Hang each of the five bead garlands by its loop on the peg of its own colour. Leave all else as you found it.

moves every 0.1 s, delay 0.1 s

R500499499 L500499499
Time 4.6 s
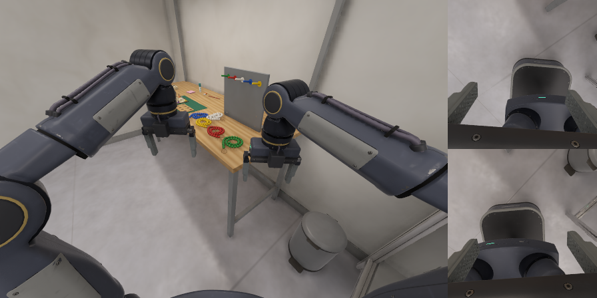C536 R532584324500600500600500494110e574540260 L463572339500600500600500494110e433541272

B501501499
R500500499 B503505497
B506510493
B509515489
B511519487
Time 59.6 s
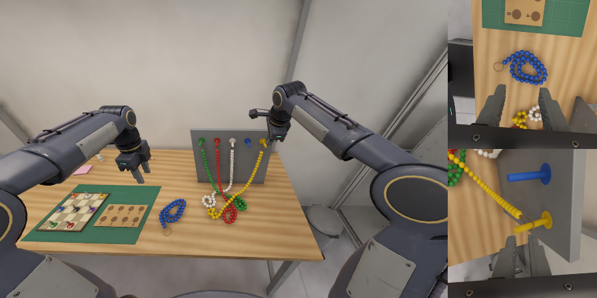C536 R547587378501592539503461592014e573547283 L428603344500600500502500600040e428541265

R529496451 L512547475500497499500
R538503456 L512548475500497499500
R546510461 L511550475500496500500
R550516467 L510551477500496500500
R551520474 L509552480500496500500
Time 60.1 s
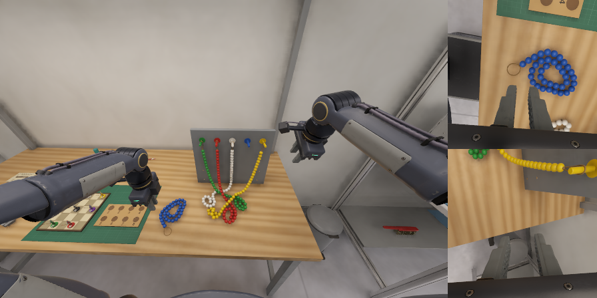C536 R567587352501592540503460592037e582542255 L435632330500600500495500600014e425541259

R549521479 L508551483500497500500
R544519483 L505546488500498500500
R537516487 L503538492500498500500
R520508493 L501519496
L500506498
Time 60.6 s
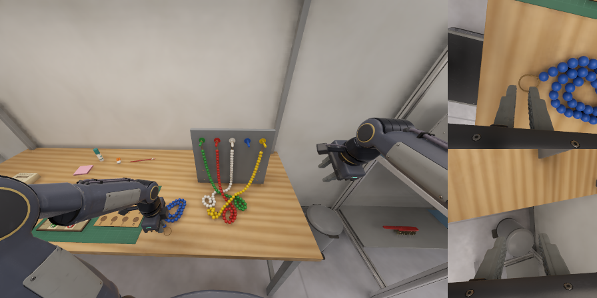C536 R590597343501592539503461592040e581541242 L438656323500600499490501600014e429541269

R500499498
hold
hold
L500499499
R499499499
L499499499
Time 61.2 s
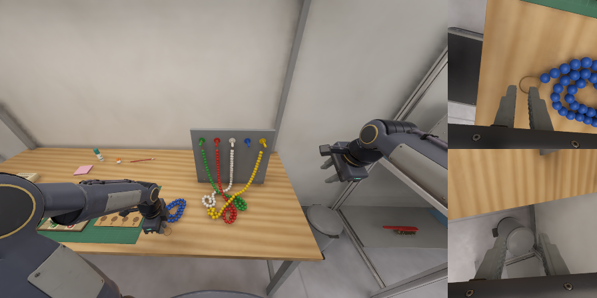C536 R591597343501592539503461592040e581541242 L438657323500600500490500600014e429541270

hold
hold
hold
L505513499501497500500
L510525500501494500500
L508525500500495500500
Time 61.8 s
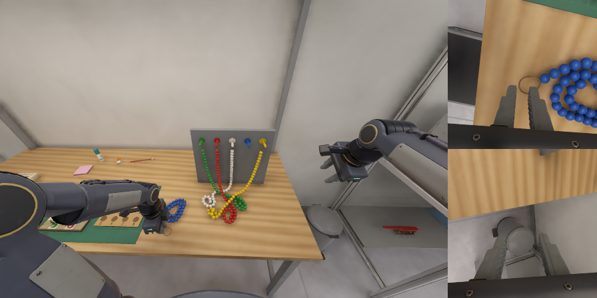C536 R591597343501592539503461592040e581541242 L439659323500600500489500599014e430542272

L503518499
L500512498
L499507499
hold
hold
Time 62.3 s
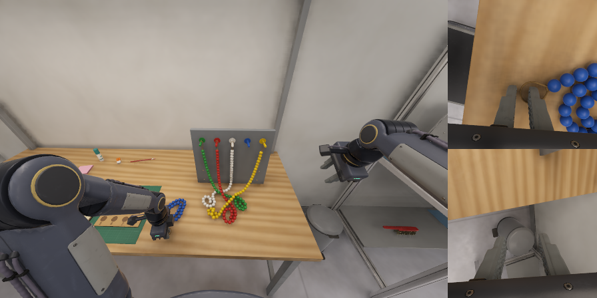C536 R591597343501592539503461592040e581541242 L441669323500600500484500599014e433544282

L500500499500500500486
hold
hold
hold
hold
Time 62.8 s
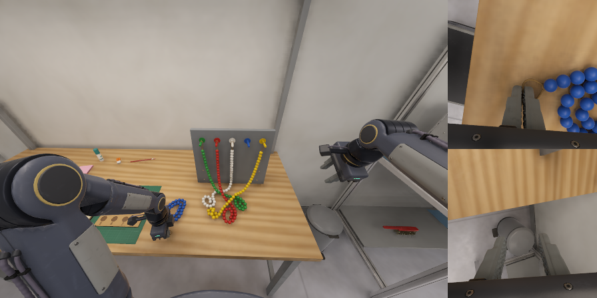C536 R591597343501592539503461592040e581541242 L441669323500600500484500599002e433544282

hold
hold
L502480501501500500500
L507459502502501500500
L516447505504502501500
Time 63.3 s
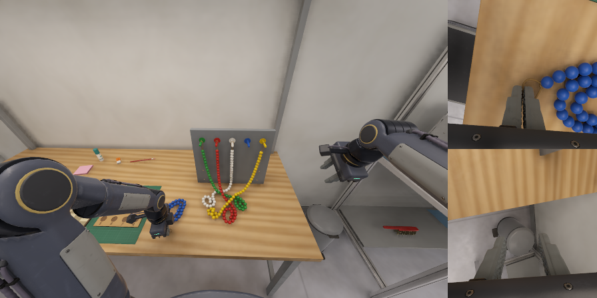C536 R591597343501592539503461592040e581541242 L442663324500600501484499599002e432543279

L524445509505502501500
L532447513506502501500
L538449516507503501500
L543453518507503501500
L546457519508503501500
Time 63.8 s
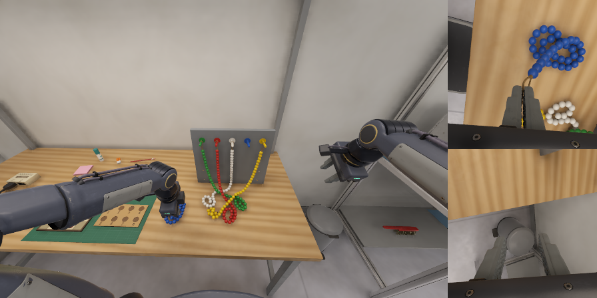C536 R591597343501592539503461592040e581541242 L455637330498599511488489599002e428540261

L549461521509503500500
L551463522509504500500
L551465522509504500500
L552467523509503500500
L551470524509503500500
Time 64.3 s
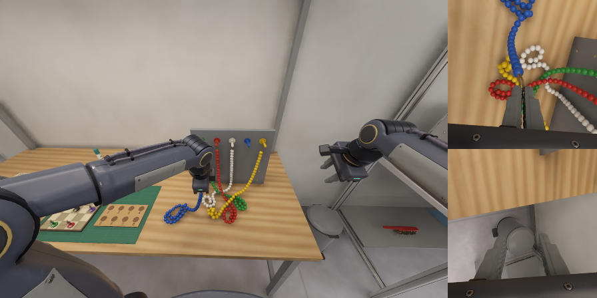C536 R590597343501592539503461592040e581541242 L485614343499596528495472596002e436539267

L552471525509504500500
L552472525509503500500
L551473526508503500500
L550474528507503500500
L545476528507502499500
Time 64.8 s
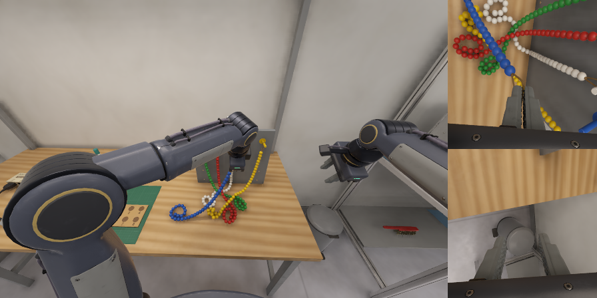C536 R590597343501592539503461592040e581541242 L511600356500591541500459591002e455540278

L535479528506502499500
L524482525
L511489515
L502496504
hold
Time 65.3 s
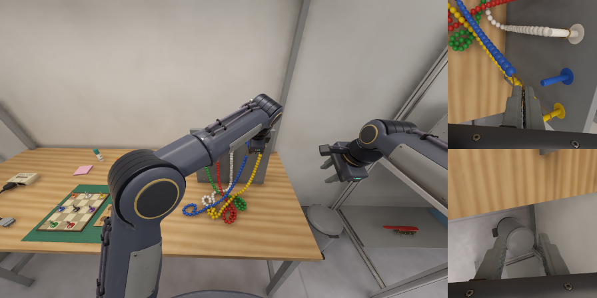C536 R590597343501592539503461592040e581541242 L528590370501588547502453588002e471546288

L499499499501500500500
hold
hold
hold
hold
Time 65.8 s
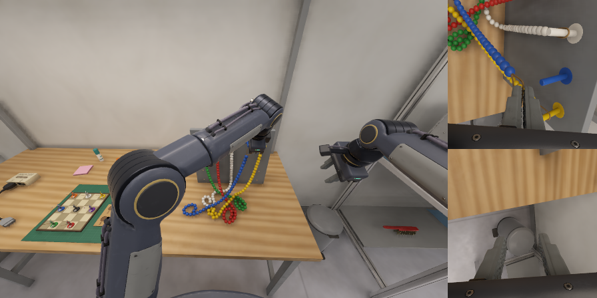C536 R590597343501592539503461592040e581541242 L528590370501588548503452588002e471546288

hold
hold
hold
hold
hold
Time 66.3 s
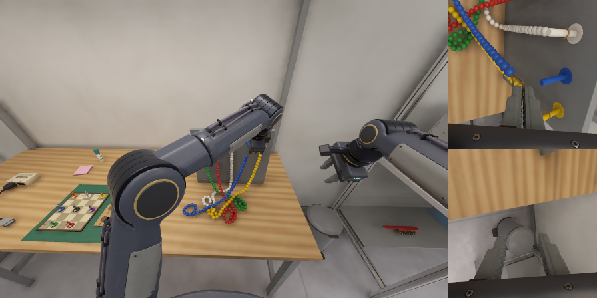C536 R590597343501592539503461592040e581541242 L528590370501588548503452588002e471546288

hold
L499499500
L499499509
L499500518
L499500519
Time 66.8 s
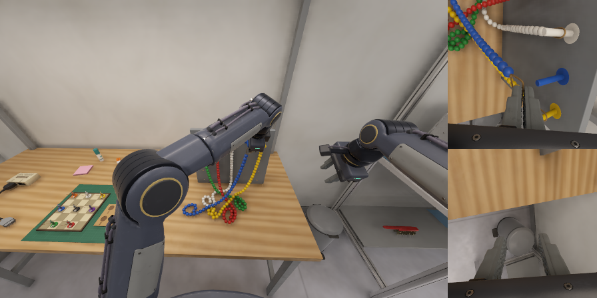C536 R590597343501592539503461592040e581541242 L528590373501588548502452588002e472547289

L499499516
L499496515
L499495516
L500497519
L500499520
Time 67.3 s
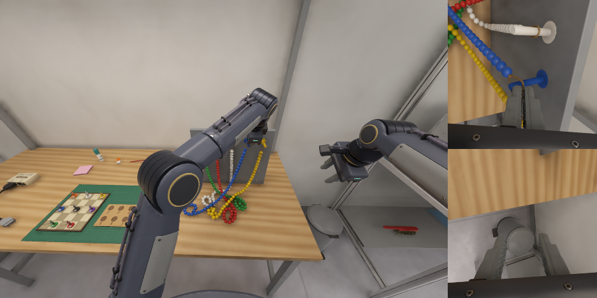C536 R590597343501592539503461592040e581541242 L528589383501588548503452588002e477553296

L499500513
L499499504
L499498499
hold
hold
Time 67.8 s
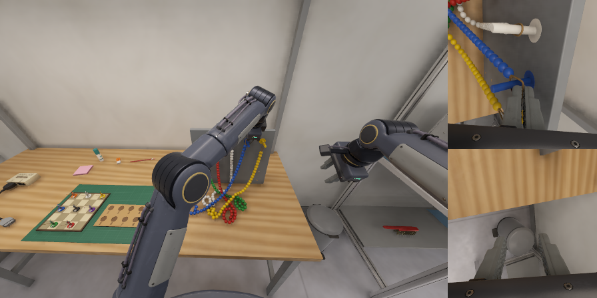C536 R590597343501592539503461592040e581541242 L528589388501588548502452588002e480557301

hold
hold
L498500498
hold
L498499499
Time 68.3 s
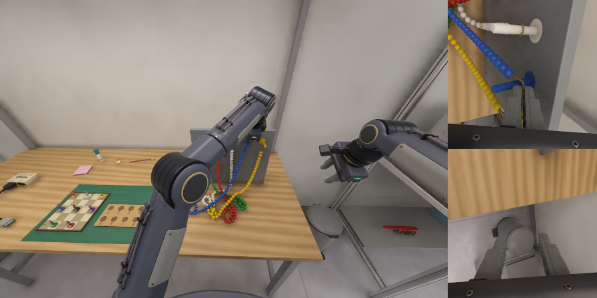C536 R590597343501592539503461592040e581541242 L528589388501588548503452588002e480557300

hold
hold
L499499499500500500512
hold
hold
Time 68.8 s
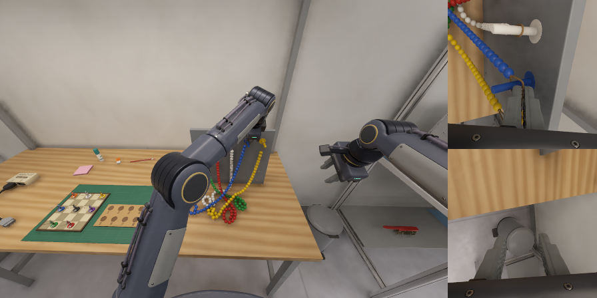C536 R590597343501592539503461592040e581541242 L528589388501588548503452588002e480557301

hold
hold
hold
hold
hold
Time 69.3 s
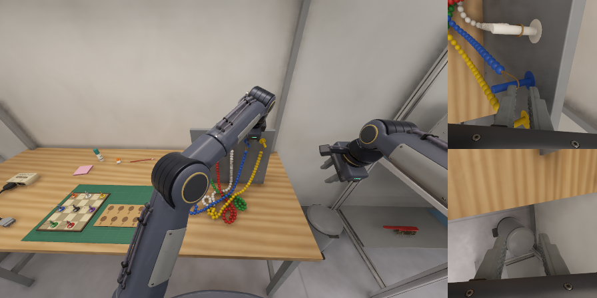C536 R590597343501592539503461592040e581541242 L528589388501588548503452588014e480557301

L495492481
L489486463
L478483454498500499500
L467488456495500500540e461476473
L457494462493500500540e457482477
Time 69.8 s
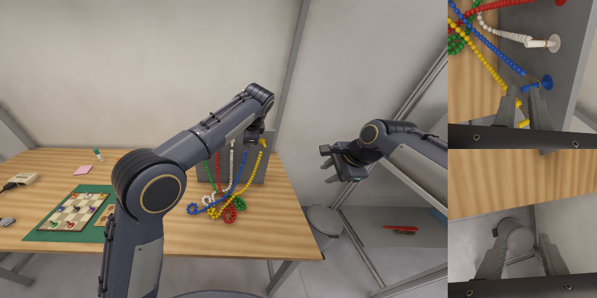C536 R590597343501592539503461592040e581541242 L523585375502588547502453588014e471548291

L449499468492500500540
L445503474491500501540
L443505478490500501540
L439508482489500500534
L439510485489500500500
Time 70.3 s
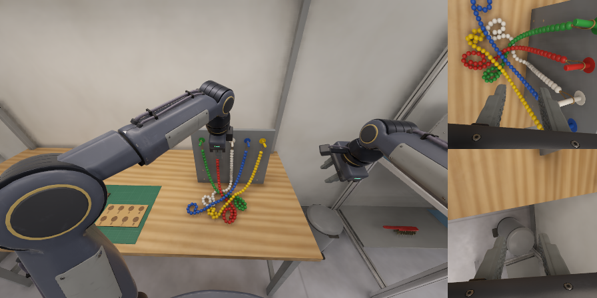C536 R590597343501592539503461592040e581541242 L493585358501595532503468595047e448540278

L440511487489500501500
L440511489489500501500
L441511491490499501500
L441512492491499501500
L441512492491500500500
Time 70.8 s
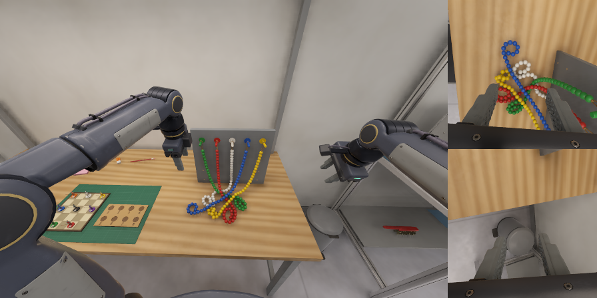C536 R591597343501592539503461592040e581541242 L460592352500599513503487599059e434540271

L443512493492500500500
L447511495493500500500
L457509496495500501500
L475505497
hold
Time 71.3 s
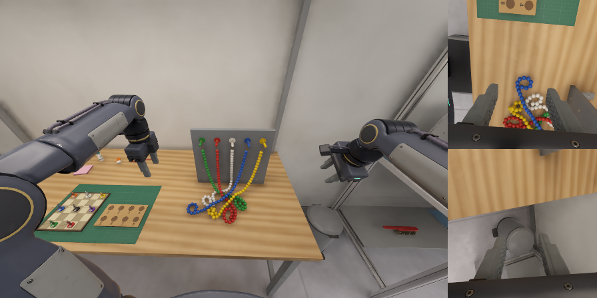C536 R591597343501592539503461592040e581541242 L433598349501600500503500600059e430541271

hold
L501500499500500500500
L500500499
hold
hold
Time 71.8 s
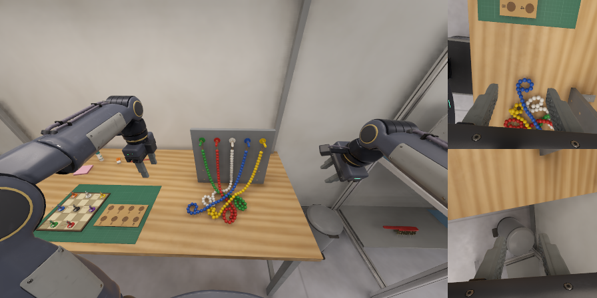C536 R591597343501592539503461592040e581541242 L433598349500600500503500600059e429541270

hold
hold
hold
hold
hold
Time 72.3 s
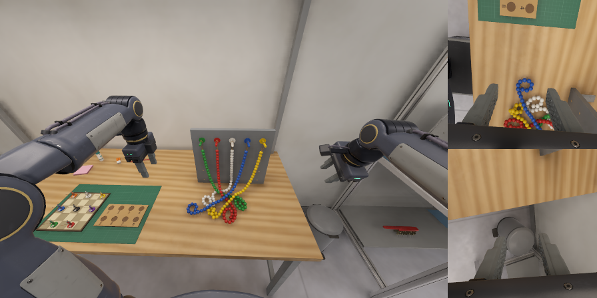C536 R591597343501592539503461592040e581541242 L433598349500600500503500600059e429541270

done
